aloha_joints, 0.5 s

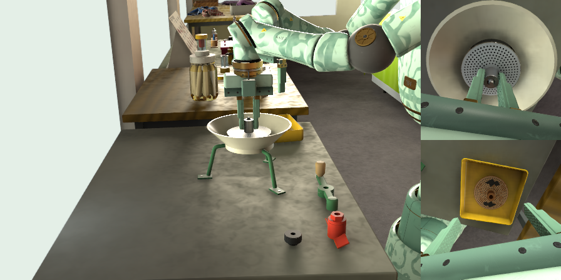R joints 24 32 -9 110 143 165 100, 422 -325 154, 0 0 -100, 42 -91 0, 110. L joints 61 -7 -54 56 79 -120 -7, 530 -19 135, 1 0 -100, -100 9 0, 22. Torso joints 353. Base. Camera 697 1125 494, -6 -94 -32, -100 8 -5
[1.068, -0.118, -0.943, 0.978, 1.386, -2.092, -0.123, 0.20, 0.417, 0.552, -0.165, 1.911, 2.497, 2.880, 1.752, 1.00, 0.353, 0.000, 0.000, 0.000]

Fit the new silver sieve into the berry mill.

[1.046, -0.132, -0.966, 0.902, 1.308, -1.970, -0.213, 0.00, 0.417, 0.552, -0.165, 1.911, 2.497, 2.880, 1.751, 1.00, 0.353, 0.000, 0.000, 0.000]
